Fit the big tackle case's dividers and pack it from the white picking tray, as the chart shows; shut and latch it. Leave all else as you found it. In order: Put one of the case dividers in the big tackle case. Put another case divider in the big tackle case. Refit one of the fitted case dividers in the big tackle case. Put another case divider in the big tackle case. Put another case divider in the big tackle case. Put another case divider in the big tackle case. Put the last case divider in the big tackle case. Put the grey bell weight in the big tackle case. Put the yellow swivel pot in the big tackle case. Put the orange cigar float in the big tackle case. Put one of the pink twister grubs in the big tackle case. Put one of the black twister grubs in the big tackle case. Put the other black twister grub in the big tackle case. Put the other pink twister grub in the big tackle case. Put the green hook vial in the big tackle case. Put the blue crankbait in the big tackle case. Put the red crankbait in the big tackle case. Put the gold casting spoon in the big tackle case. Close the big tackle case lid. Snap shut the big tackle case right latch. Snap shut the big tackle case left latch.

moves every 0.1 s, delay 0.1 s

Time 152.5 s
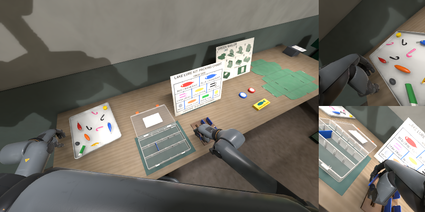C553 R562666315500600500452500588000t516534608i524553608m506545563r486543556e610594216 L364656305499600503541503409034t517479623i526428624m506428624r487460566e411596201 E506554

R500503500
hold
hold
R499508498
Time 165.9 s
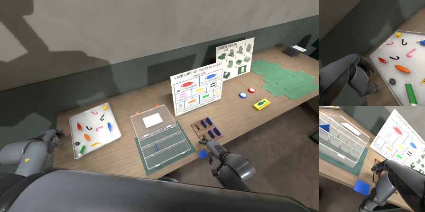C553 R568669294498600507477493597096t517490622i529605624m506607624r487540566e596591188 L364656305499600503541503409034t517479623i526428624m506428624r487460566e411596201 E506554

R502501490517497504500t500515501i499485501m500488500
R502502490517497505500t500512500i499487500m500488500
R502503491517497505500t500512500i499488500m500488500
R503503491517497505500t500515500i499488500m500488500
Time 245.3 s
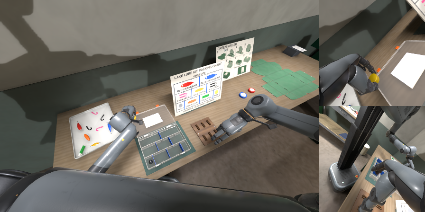C553 R584641307495600495409493459096t517487622i529605624m506607625r487540566e628555250 L462656342501599512508512401013t516474624i525435625m506455564r486457556e422615232 E506554

L548500475502500500500t503489498i499511497
L548500476
L549500475501500499500e515502498
L549500475501500499500e508502504
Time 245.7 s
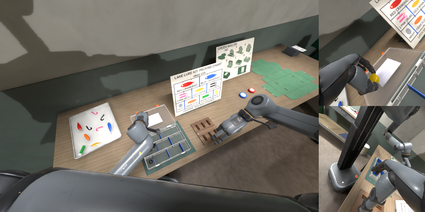C553 R584640307495600495409493459096t517487622i529605624m506607625r487540566e628555250 L483655331501599514508514401013t516474624i525435625m506455564r486457556e432617227 E506554

L548500476502501500500e507503510
L549500475e505505519
L548500475501500499500e504505528
L548500475501500499500e511505525
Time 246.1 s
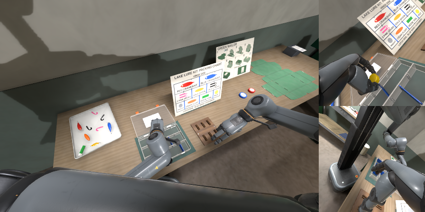C553 R584641307495600495409494459096t517487622i529605624m506607625r487540566e628555250 L504655321502598517508517402013t516474624i525435625m506455564r486457556e436618232 E506554

L548500476501500499500e524504513
L547500476501500500500e531502503
L543500478501500500500e531500500
L538502480
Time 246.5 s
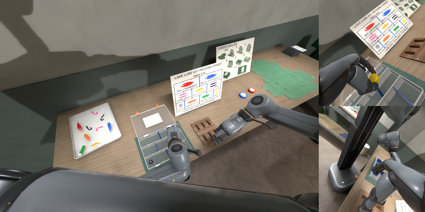C553 R584640307495600495409493460096t517487622i529605624m506607625r487540566e628554250 L525655310502598520508519402013t516474624i525435625m506455564r486457556e444620238 E506554

L529506485500501499500
L520509490
L510511495
L503511498t502492498i499508498
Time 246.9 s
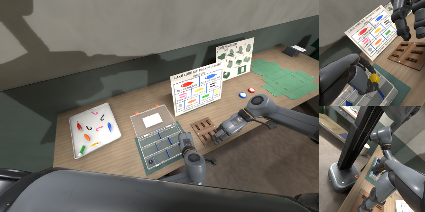C553 R584641307495600495409493459096t517487622i529605624m506607625r487540566e627555250 L538657304503598521508520402013t516474624i525435625m506455564r486457556e454620238 E506554

L500508500t502495499i500505499m500500501r500500501
L500506500m500500502r500501502
L500503500r500501503
Lm500501502
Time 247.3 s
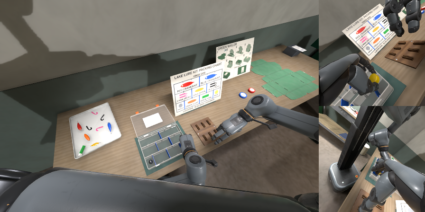C553 R584640307495600495409493459096t517487622i529605624m506607625r487540566e628555250 L539661303503598520508520402014t517475624i525435625m506455565r487458557e455619239 E506554

hold
hold
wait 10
Lt500495499m500500501r500500501
hold
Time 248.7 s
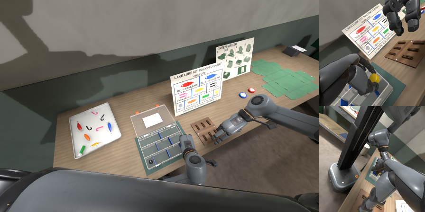C553 R584641307495600495409493460096t517487622i529605624m506607625r487540566e628555250 L539661303503598520508520402013t517475624i525435625m506456567r487458559e454619239 E506554

hold
hold
hold
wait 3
L499507500
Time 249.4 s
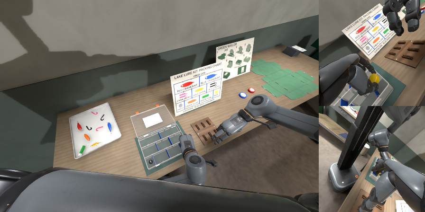C553 R584641307495600495409493460096t517487622i529605624m506607625r487540566e628555250 L539661303503598520508520402013t516475624i525435625m506456567r487458560e454619239 E506554

L499513501t501496499i500505498
L499511501t500499500i500502500
L499505500t500501500i500499500
L499502500t500501500i500498500
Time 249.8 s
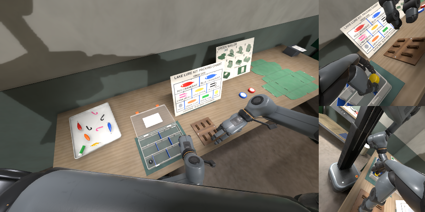C553 R584641307495600495409493460096t517487622i529605624m506607625r487540566e628555250 L538665303503598520508520402014t516476624i525434625m506456568r487458560e454620239 E506554

Lt500502500i500498500
Lt500502500i500497500
Lt501505500i501494500m500500502r500500501
Lt501503500m500500504r500501504
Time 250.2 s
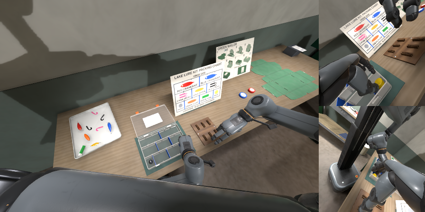C553 R584640307495600495409493460096t517487622i529605624m506607625r487540566e628555250 L538666303503598520508520402018t516478624i525431625m506456568r487458560e454620239 E506554

Li500497500m500500505r500501505
Lt501500500m500500505r500501504
hold
Lr500500501
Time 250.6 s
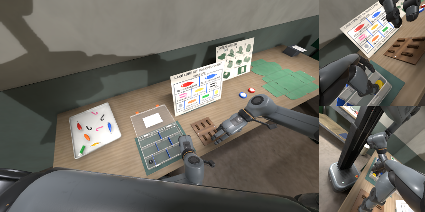C553 R584640307495600495409493460096t517487622i529605624m506607625r487540566e628555250 L538666303503598520508520402021t517480624i526427625m506456574r487460566e454620239 E506554

Lm500500501r500500501
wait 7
Lt499500500
hold
L500499500
L500493500
L498487500t501500500
L492480500
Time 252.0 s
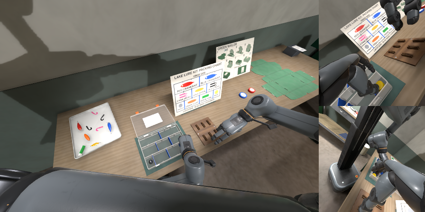C553 R584641307495600495409493460096t517487622i529605624m506607625r487540566e628555250 L538664303503598520508520402021t516479624i526427625m506456575r487460566e454620239 E506554

L482476502
L467481504e472501496
L455490506497501500500t500499500i500502500
L448496508492504499500
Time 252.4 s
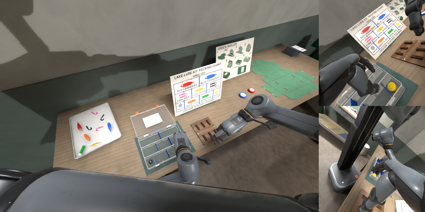C553 R584641307495600495409493460096t517487622i529605624m506607625r487540566e627555250 L528656304503598520508519402021t517479624i526427625m506456575r487460566e447620237 E506554

L446499509487506498500
L446499509485507498500e458492495
L447499509485507498500e459490499
L447500509486507498500e461488500
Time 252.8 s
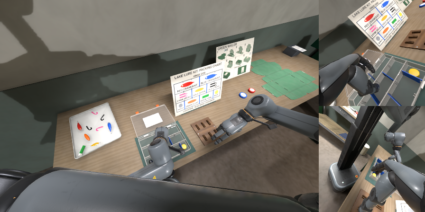C553 R584640307495600495409493460096t517487622i529605624m506607625r487540566e628555250 L505655308507600500499500400019t517479624i526429625m506456575r487460566e429617233 E506554

L448500509487507499500e463485501
L447499508488507499500e463483503
L448500508489507499500
L447500508490507499500
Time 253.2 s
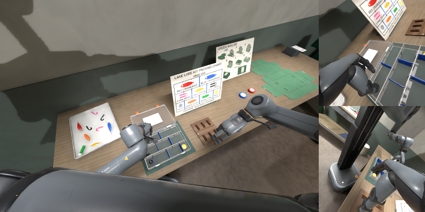C553 R584641307495600495409493460096t517487622i529605624m506607625r487540566e628554250 L482655310509598480488482402019t517479624i526429625m506456575r487460566e412611233 E506554

L448499508491507499500
L447500507493507499500
L447500507494507499500
L447500507496507499500
